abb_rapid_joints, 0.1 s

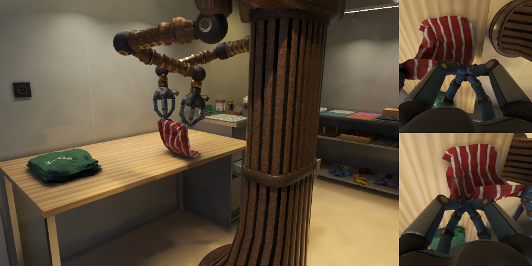R joints 19 86 -106 85 98 -74 -72, 664 20 1033, -17 7 -98, -70 69 17, 4, tips 0 -10 176, 4 2 172, 0 13 176, -9 -1 174. L joints 20 87 -116 127 63 -79 159, 465 2 1014, 17 7 -98, -69 -71 -17, 5, tips 0 13 173, 9 3 171, 0 -12 173, -15 0 174. Torso joints 500. Base. Camera -684 1085 1319, 69 -69 -22, -71 -70 0
T_ROB_R: MoveAbsJ [19.1,85.8,-106.1,85.1,98.0,-73.7,-71.8], vmax, fine, tool0;
T_ROB_R: g_MoveTo 3.8;
T_ROB_R: Set_thumb [0.0,-10.1,175.7];
T_ROB_R: Set_index [4.5,1.5,171.6];
T_ROB_R: Set_middle [0.2,13.3,175.9];
T_ROB_R: Set_ring [-9.4,-0.5,174.1];
T_ROB_L: MoveAbsJ [19.9,87.2,-115.9,127.2,63.2,-79.1,158.6], vmax, fine, tool0;
T_ROB_L: g_MoveTo 5.3;
T_ROB_L: Set_thumb [0.0,12.9,172.9];
T_ROB_L: Set_index [9.0,2.8,171.2];
T_ROB_L: Set_middle [0.1,-12.0,172.9];
T_ROB_L: Set_ring [-14.6,0.2,173.9];
Set_torso [499.7];
Set_base [0.0,0.0,0.0];

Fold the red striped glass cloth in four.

T_ROB_R: MoveAbsJ [18.7,85.6,-106.1,84.8,97.9,-73.7,-71.7], vmax, fine, tool0;
T_ROB_R: g_MoveTo 0.0;
T_ROB_R: Set_thumb [0.0,14.8,157.2];
T_ROB_R: Set_index [-24.4,0.4,146.5];
T_ROB_R: Set_middle [0.2,-23.7,145.9];
T_ROB_R: Set_ring [23.7,0.0,145.8];
T_ROB_L: MoveAbsJ [20.2,87.1,-116.1,127.3,62.9,-79.0,158.6], vmax, fine, tool0;
T_ROB_L: g_MoveTo 0.0;
T_ROB_L: Set_thumb [0.0,-5.5,159.5];
T_ROB_L: Set_index [-18.9,0.1,149.0];
T_ROB_L: Set_middle [0.0,18.0,148.8];
T_ROB_L: Set_ring [18.4,0.3,148.5];
